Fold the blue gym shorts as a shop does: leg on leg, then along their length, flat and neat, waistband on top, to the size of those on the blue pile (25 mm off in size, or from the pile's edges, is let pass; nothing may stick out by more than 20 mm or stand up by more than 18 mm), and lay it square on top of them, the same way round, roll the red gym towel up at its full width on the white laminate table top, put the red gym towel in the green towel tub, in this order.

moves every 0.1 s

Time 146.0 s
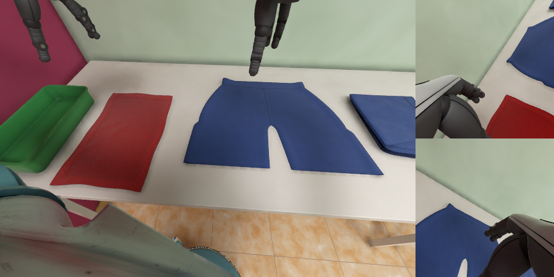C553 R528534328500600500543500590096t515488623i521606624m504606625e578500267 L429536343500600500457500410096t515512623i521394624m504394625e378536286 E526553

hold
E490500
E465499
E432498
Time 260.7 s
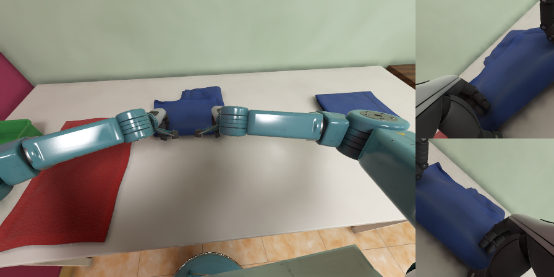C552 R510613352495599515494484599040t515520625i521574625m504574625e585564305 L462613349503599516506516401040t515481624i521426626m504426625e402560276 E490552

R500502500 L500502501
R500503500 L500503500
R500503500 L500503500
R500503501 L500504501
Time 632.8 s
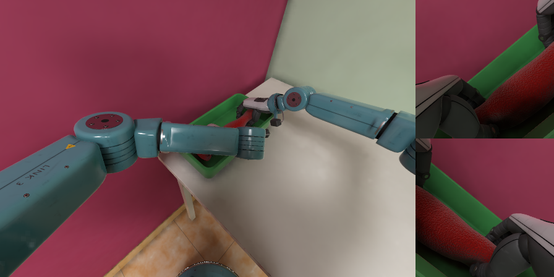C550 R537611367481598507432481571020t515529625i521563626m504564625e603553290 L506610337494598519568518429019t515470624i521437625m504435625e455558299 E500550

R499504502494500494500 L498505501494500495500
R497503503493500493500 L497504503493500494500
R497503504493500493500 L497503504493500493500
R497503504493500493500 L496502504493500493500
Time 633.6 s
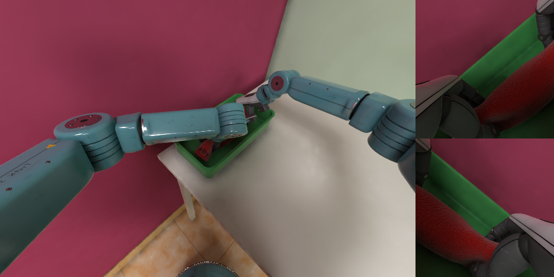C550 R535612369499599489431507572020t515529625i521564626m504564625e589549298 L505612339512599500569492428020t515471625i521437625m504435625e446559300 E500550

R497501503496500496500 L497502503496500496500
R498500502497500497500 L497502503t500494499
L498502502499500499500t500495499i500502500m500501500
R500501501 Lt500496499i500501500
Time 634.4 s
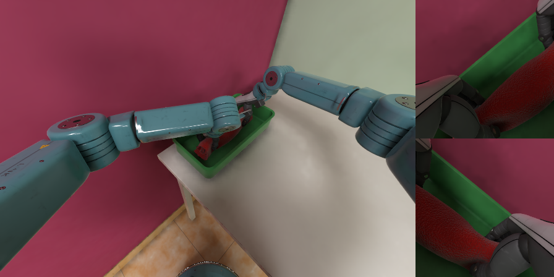C550 R534612370503599484432514572020t515529625i521564626m504564625e585548300 L504611340516599496568486428021t515472625i521437625m504435625e444559300 E500550

hold
hold
L500500500
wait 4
L500502501t500497499i500501500
R499500501501500500500t500500499i500500499m500501500 L499503501500500501500t500499499i500499500m500499500
Rt500496499i500504499m500505500 Lt500503499i500495500m500497500
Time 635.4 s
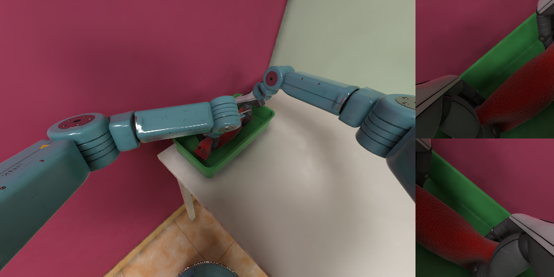C550 R534612370503599485432513572020t515529625i521564626m504564625e585548300 L504612340516599497568487428022t515473625i521437625m504435625e444559300 E500550

R499500501501500501500t500499500i500502500m500502500 L499502501501499501500t500501500i500496500m500498500
Rt500494500i500508500m500506500 L499501501t500505500i500492500m500494500
R499500501t500496500i500505500m500503500 L499501500501500501500t500502500i500496500m500496500
R499500501501500501500t500492500i500508500m500507500 L499500501t501506500i500494500m500492500
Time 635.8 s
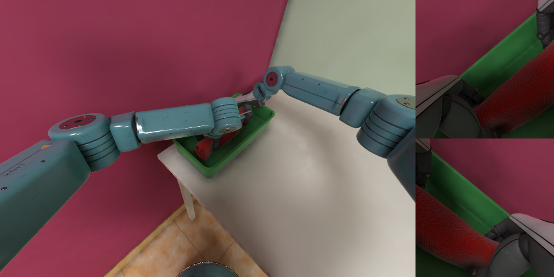C550 R534612370502599486432512572032t515523624i521571625m504570625e585548300 L503612340515599498569488429034t515478625i521429625m504429625e445559300 E500550

Rt500497500i500502500m500502500 Lt501503500i500498500m500497500
Rt500495500i500505500m500506500 L500499501501500501500t501507499i500495500m500495500
R500499501501499500500t500499500i500502500m500503500 Lt500504500i500498500m500499500
Rt500495500i500505500m500506500 Lt500505500i500494500m500495500
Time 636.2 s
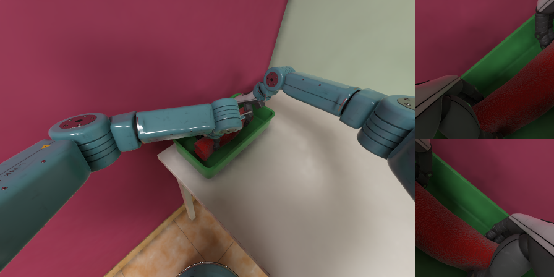C550 R534612371502599487431510572043t515518624i521576625m504575625e585549299 L503612340513599499569490428045t515484624i521425625m504424625e445559300 E500550

R500499500501500501500t500498500i500502500m500502500 Lt500501500i500497500m500497500
Rt500494500i500506500m500506500 Lt500504500i500494500m500494500
R500500500t500498500i500502500m500502500 L499500500501500501500t500502500i500498500m500498500
Rt500494500i500506500m500506500 Lt500505500i500494500m500495500
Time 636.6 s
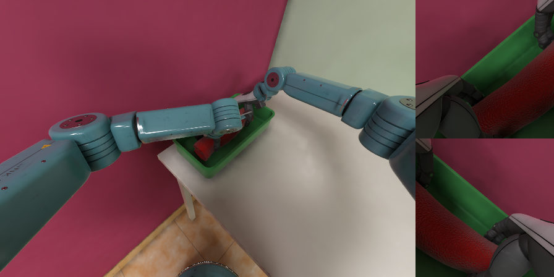C550 R534611371501599488431509572052t515513624i521581625m504581625e586549299 L503612341513599499569491428053t515487624i521419625m504419625e445559300 E500550

Rt500498500i500502500m500502500 L500500500t500502500i500498500m500498500
R500500500500500501500t500493500i500506500m500506500 Lt500506500i500494500m500494500
R500500500501500501500t500498500i500501500m500502500 Lt500502500i500498500m500498500
Rt500493500i500506500m500507500 Lt500506500i500494500m500494500
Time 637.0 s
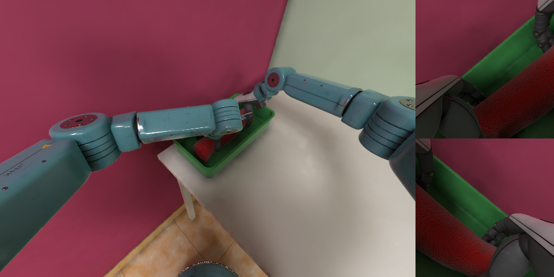C550 R534611371500599488431509572061t515509625i521585625m504585625e586549299 L503612341513599500569491428062t515491624i521415626m504415625e445559300 E500550

R500499500t500498500i500502500m500502500 L500499500501500501500t500502500i500498500m500498500
Rt500493500i500507500m500507500 Lt500507500i500494500m500494500
Rt500497500i500503500m500502500 Lt500503500i500498500m500498500
R500500500501500501500t500493500i500507500m500507500 Lt500507500i500494500m500493500
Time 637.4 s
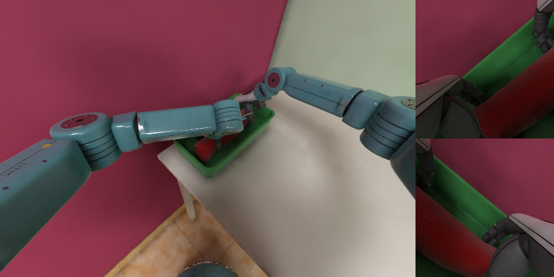C550 R534611371500599489431508572073t515503625i521591625m504591625e587549299 L503611341512599501569492428073t515497624i521409626m504409625e445559300 E500550

Rt500497500i500503500m500503500 L500499500t500503500i500497500m500497500
R500499500t500494500i500506500m500506500 Lt500506500i500493500m500493500
Rt501497500i500503500m500503500 L500499500501500501500t500503500i500497500m500497500
R500497500t501497500i500503500m500504500 L500497500t500504500i500497500m500496500
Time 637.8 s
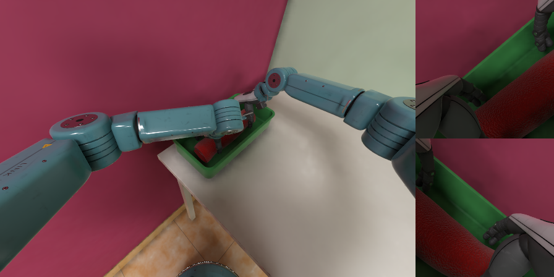C550 R534611371499599490431507572085t515497625i521597625m504597625e587549299 L503611341511599501569493428086t515503624i521403626m504403625e446559300 E500550

R500494500501500501500t500498500 L500494500501500501500
R500490500i500501500 L500491500
R500488500501500501500t500499500 L501488500501500501500i500499500
R500486500501500501500 L500485500
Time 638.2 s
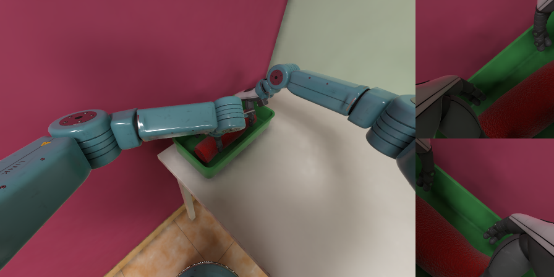C550 R534607371498600491431505572089t515495625i521599625m504599625e589547298 L503607341510599502569495428089t515505624i521401626m504401625e446557300 E500550

R501484500 L500484499501500501500e500485504
R500483500501500501500 L500484500e500479505
R500483499 L500484500501500501500e500478505
R501485499 L501484500e501479504
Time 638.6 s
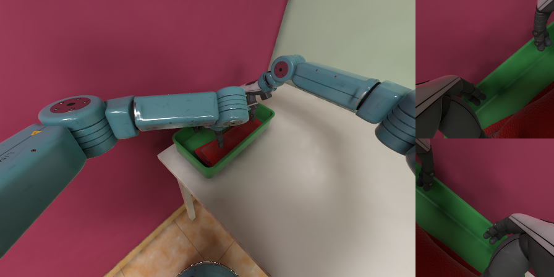C550 R534600371496600492431503572089t515494625i521599625m504599625e591544298 L503601341509600504569497428090t515506624i521401626m504401625e446550302 E500550

R501485500500500501500 L501484500e501478504
R500484500501500501500 L501485499501500501500e501478503
R500485499501500501500 L500485499e502478502
R501484499501500501500 L501484499501500501500e502478501
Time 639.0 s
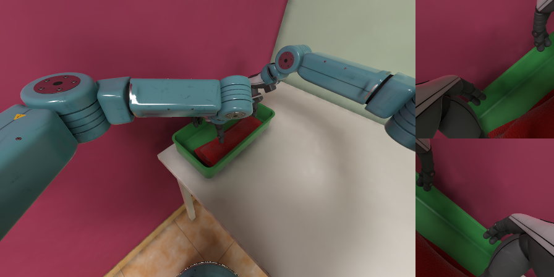C550 R534594370495600493431502572089t515494625i521599625m504599625e593541297 L503594340508600505569498428090t515506624i521401626m504401625e446540303 E500550

R501483499501500501500 L501483499e503481501
R501484499 L501483499500500501500e502482500
R501485499500500501500 L501484500500500501500e502481499
R500489499 L501490500e502487499
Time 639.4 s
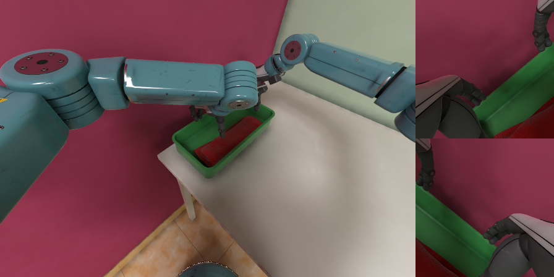C550 R534587370494600494431500572089t515494625i521599625m504599625e595539297 L503587340506600506569500428090t515506624i521401626m504401625e447532303 E500550

hold
hold
L499500500
hold
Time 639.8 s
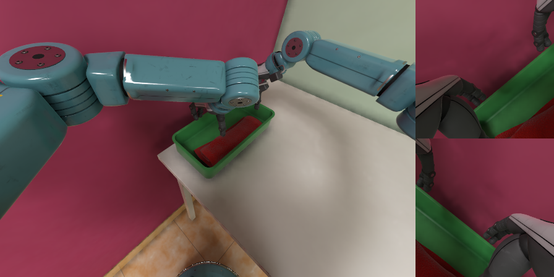C550 R534586370494600494431500572089t515494625i521599625m504599625e595538297 L503586340506600506569500428090t515506624i521401626m504401625e447531303 E500550

R501501500t500502500i500498500m500498500 L500500499t500497500i500502500m500502500
R502503498500500499500t500504501m500499500 L502502498500500499500t500496501m500501500
R504505495499500499500t500511502i499493501m501496500 L504505496499500499500t500489501i500506501m500504500
R505506494498500498500t500503500i500496500m500496500 L505506494498500498500t500497500i500503500m500504500
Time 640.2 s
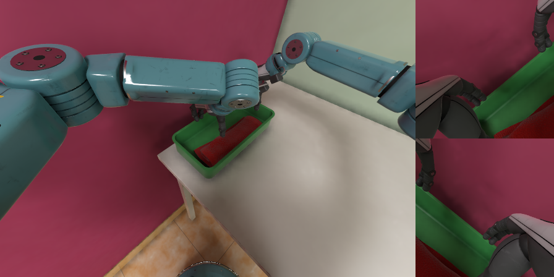C550 R535587369495600494431500572085t515497625i521597625m504598625e596538297 L504587339507600506569499428085t515502625i521403626m504402625e448532303 E500550

R505507495498500498500t500500499i500496500m500495500 L504506494498500498500t500499500m500501500
R504506495498499498500i500498500m500495500 L504506495498500498500t500489500i500508500m500505500
R503506494498499498500t500501499i500497500m500495500 L504506495498500498500t500499499i500502499
R503506495498500498500t500503500i500497500m500495500 L504507495t500500499i500502499m500505500
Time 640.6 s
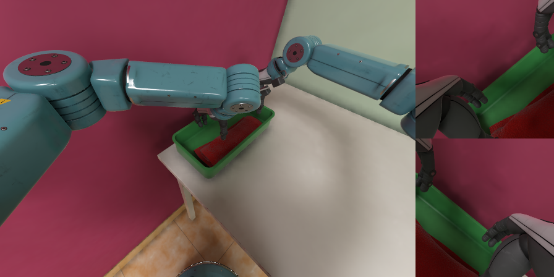C550 R537590367498600491430505572076t515500625i521591626m504591625e597539296 L506590337510599502569495428068t515493625i521411626m504408625e448534303 E500550

R504507496498500498500t500506500i500497500m500495500 L503507495498500499500t500500499i500503500m500505500
R504507496498500499500i500497500m500495500 L503507496498500498500t500497500i500506500m500505500
R503507496498500499500t500506500i500497500m500495500 L503506496498500498500t500496500m500505500
R503507496498500498500i500497500m500495500 L503507496498500498500t500495500i500505500m500505500
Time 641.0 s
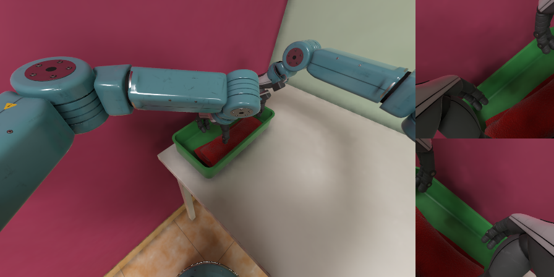C550 R538592365500599488431508572065t515506625i521587626m504585625e597540296 L508592335512599500569491428063t515493624i521415625m504414625e448536303 E500550

R502507497498500498500t500506500i500494500m500495500 L503507497498500498500i500505500m500505500
R502507498498500498500t500504500i500496500m500496500 L502507498498500498500t500496500i500505500m500505500
R502508498498500498500t500505500i500495500m500495500 L501507498498500498500t500496500i500505500m500505500
R501508498498500498500i500496500m500495500 L501507498498500498500t500496500i500505500m500505500
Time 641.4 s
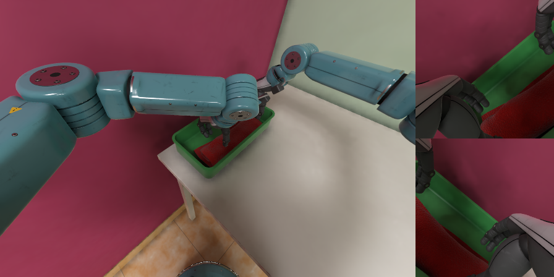C550 R540596364503599485431513571054t515512625i521582626m504579626e597541296 L509596334515599497569487429052t515488624i521421625m504420625e448538303 E500550

R501507499498500498500t500504500i500495500 L501507499t500496500i500504500m500505500
R500507500498500498500t500504500i500495500 L500507499498500499500t500496500m500503500
R500508499498500498500t500504500 L500508499498500498500t500496500
R501508499t500502500m500499500 L500508500498500498500t500494499i500505499m500503499
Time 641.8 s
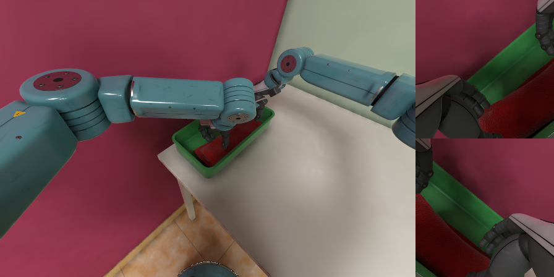C550 R540599363506598482431517571044t515516625i521576626m504575625e595542297 L509599333518598494569484429044t515483624i521424625m504425625e447540303 E500550

R501507500499500499500t500507499i500494499m500497499e497499502 L500507500498500498500t500499500i500501500m500501500
R500508500498500498500t500501500i500498500m500499500 L501507500t500498500i500501500m500501500
R500508500498500498500t500501500i501500500 L501508500499500498500t500501500
R500508500498499498500i500502500 L500509500498500498500i500499500e498502500
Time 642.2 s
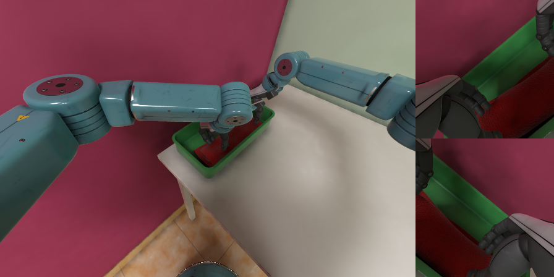C550 R540602363508598480432520570039t515519624i521573626m504574625e593542297 L509602333520598492568480429039t515480624i521426625m504426625e446542303 E500550

R501508500498500498500 L500508500498500498500t500500501
R500508500 L500508500t500499500
R499509500499500499500t500501500 L500509499498500499500t500499500
R500509500498500498500 L500509500498500498500i500501500
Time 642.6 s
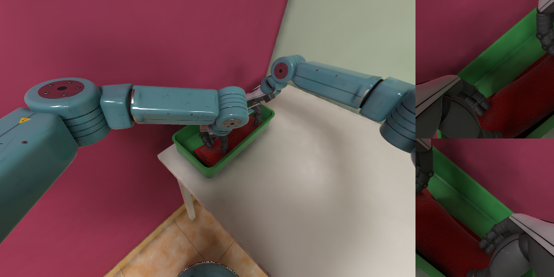C550 R540606363510597478432523570040t515519624i521574625m504574625e591543298 L509605333522597490568477430039t515480624i521426625m504426625e446544303 E500550

R500508500498500498500 L500508500498500498500
R500505500 L499505500
R500502500 L500502500
hold
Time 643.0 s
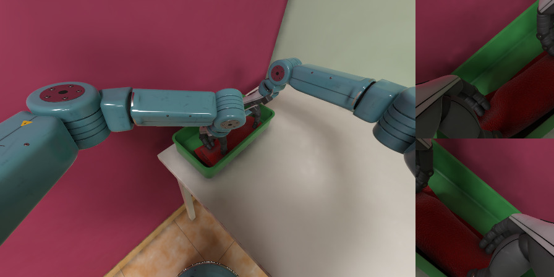C550 R540608363512596476433525569039t515520625i521574625m504574625e589544299 L509607333524596488567475430038t515480624i521426625m504427625e445545303 E500550

hold
R499500501t500498500i500502500m500502500 L500501501t500502500i500498500m500496500
R499500501501500501500t500497500m500503500 L499501501501500500500t500503500i500496500m500495500
R498500501t500496500i500503500m500505500 L499501501501500501500t500504500i500495500m500493501
R499500501501500501500t500498500m500503500 L499501502501500501500i500496500m500494501
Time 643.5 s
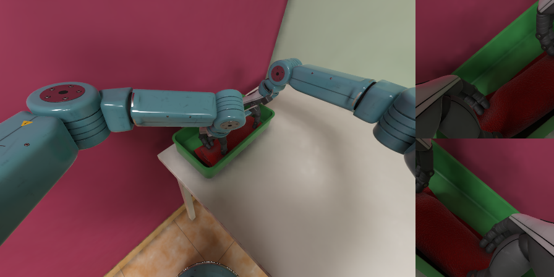C550 R540608363511597477432524570044t515518624i521576625m504577625e590544299 L509608333523597489567476430044t515483624i521423625m504424625e445545303 E500550

R499500502t500497500i500503500m500503500 L499500502501500501500t500503500i500495500m500492501
R499500502501500501500m500501500 Lt500503500
R498500501t500496500i500504500m500503500 L499501501501500501500t500504500i500495500m500493500
R499500501501500501500t500498500i500502500m500502500 L499501502m500495500
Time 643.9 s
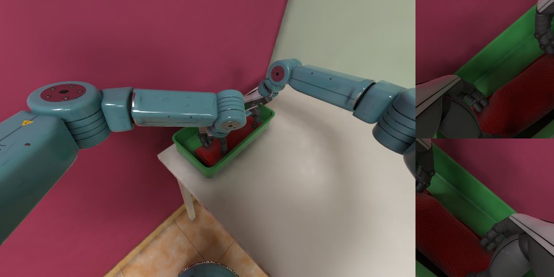C550 R539608364510597478432523570050t515515625i521579625m504579625e590545299 L509608333522597490568478430054t515486624i521417625m504417625e445545303 E500550

R499500501501500501500t500496500i500504500m500504500 L499500502501500501500t500503500i501496500m500495500
R499500501501500501500t500498500i500502500m500502500 L499500501t500504500i501496500m500496500
R498499501501500501500t500496500i500504500m500504500 L499501501501499501500m500501500
R498499501501500501500t500498500i500502500m500502500 L499501501t500504500i500496500m500501500
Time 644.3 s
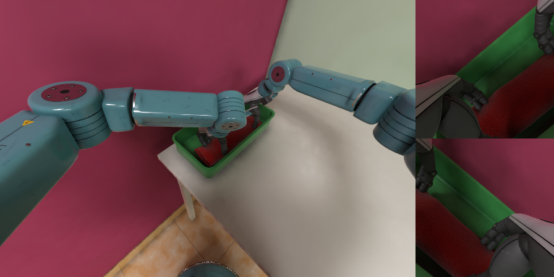C550 R539608364508598479432521570056t515511625i521582625m504583625e590545298 L508608334520598492568480430063t515490624i522413625m504412625e446545303 E500550

R499500501501500501500t500496500i500504500m500504500 L499500501501500501500i500498500
R499500501501500501500i500503500 L499500501i499501500
R499500501t500497500
Rm500502500 L500500501501500500500
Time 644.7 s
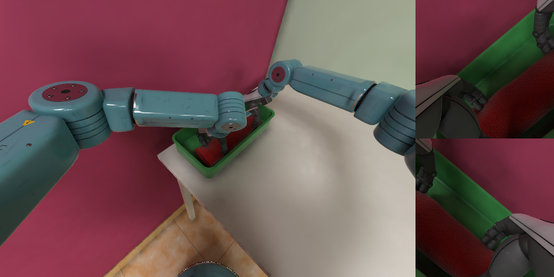C550 R538607365507598481431519570063t515508625i521586625m504586625e590545298 L508608335519598492569481430065t515493624i521412625m504413625e446545303 E500550

Rm500501500
L500500500
Rt500498500i500503500m500502500 Lt500503500i500498500m500498500
R500501501501500501500 L499500501500500501500
R499501501501500502500t500497500i500503500m500503500 L498500501501500502500m500498500
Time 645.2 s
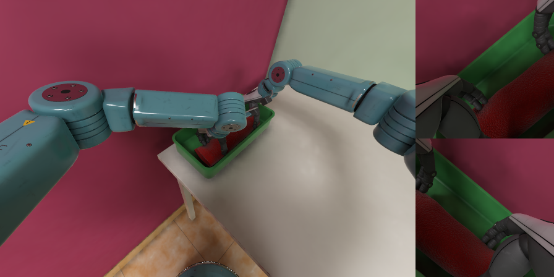C550 R538608365507598481431518570067t515506625i521588625m504588625e590545298 L507608335519598493569482430068t515495624i521411625m504412625e446545303 E500550

R499501502502500502500t500497500i500503500m500503500 L498500501502500502500t500503500i500498500m500497500
R499501502502500502500t500497500m500503500 L499501501502500502500i500498500
R499501501502500502500t500496500i500503500m500504500 L499501502502500502500t500504500i500496500m500496500
R499502501502500503500i500503500 L499501501502500502500t500502500i500498500
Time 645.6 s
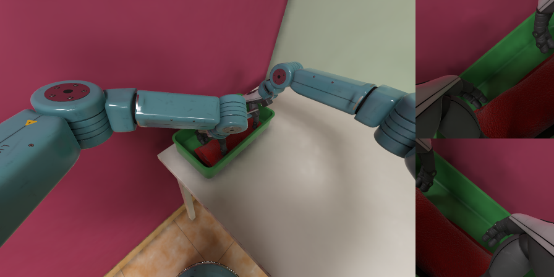C550 R537608365504599484431514571074t515502625i521592625m504592625e591546298 L507608336516599496569486429074t515498624i521409625m504409625e447545303 E500550

R499502501502500503500t500496500i500504500m500504500 L499501501502500502500t500504500i500496500m500496500
R500502501502500502500 L499502501502500502500
R500502500503500502500 L499503501503500503500
R500503500503500503500 L500503500503500503500t500501500i500499500m500499500
